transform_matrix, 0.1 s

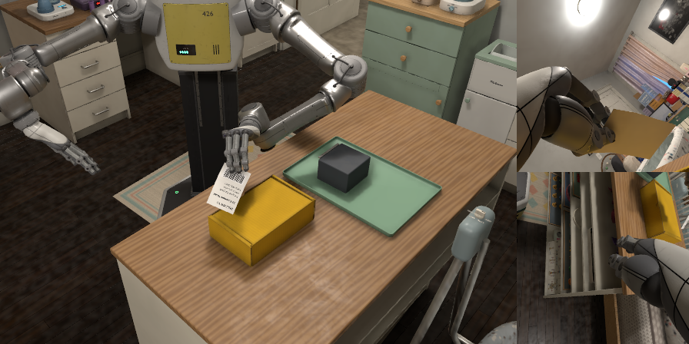R 684 -351 982, 27 -17 -95, -12 97 -21, 39, tips 30 105 101, 28 155 105, 5 165 110, -19 157 105. L 743 151 1034, 87 0 -49, -47 26 -84, 0, tips 18 -46 134, 25 -60 135, 6 -57 135, -11 -56 131. Base. Camera 1761 218 1822, -79 -1 -62, 0 100 -1
right matrix: -0.955 -0.122 0.272 0.684 -0.172 0.970 -0.172 -0.351 -0.243 -0.211 -0.947 0.982; gripper: 0.039; thumb: 0.030 0.105 0.101; index: 0.028 0.155 0.105; middle: 0.005 0.165 0.110; ring: -0.019 0.157 0.105
left matrix: -0.124 -0.472 0.873 0.743 -0.967 0.256 0.001 0.151 -0.224 -0.844 -0.488 1.034; gripper: 0.000; thumb: 0.018 -0.046 0.134; index: 0.025 -0.060 0.135; middle: 0.006 -0.057 0.135; ring: -0.011 -0.056 0.131
base: 0.000 0.000 0.000

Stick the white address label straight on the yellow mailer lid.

right matrix: -0.964 -0.071 0.255 0.695 -0.122 0.974 -0.189 -0.299 -0.235 -0.213 -0.948 0.982; gripper: 0.040; thumb: 0.031 0.105 0.101; index: 0.028 0.155 0.104; middle: 0.005 0.166 0.109; ring: -0.019 0.156 0.106
left matrix: -0.282 -0.412 0.866 0.745 -0.919 0.374 -0.122 0.184 -0.274 -0.831 -0.485 1.033; thumb: 0.013 -0.055 0.130; index: 0.024 -0.056 0.133; middle: 0.006 -0.052 0.133
